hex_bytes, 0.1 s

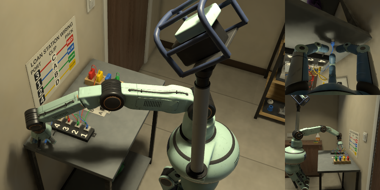R -389 1414 1101, 0 94 34, -87 -16 46, 19, tips 0 -19 132, 15 10 132, -14 8 131. Base. Camera 1435, 4 70 71, 100 -5 0

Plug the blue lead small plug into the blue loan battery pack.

7EE80A7C8800800800DCB800800800800800800800800800800800800
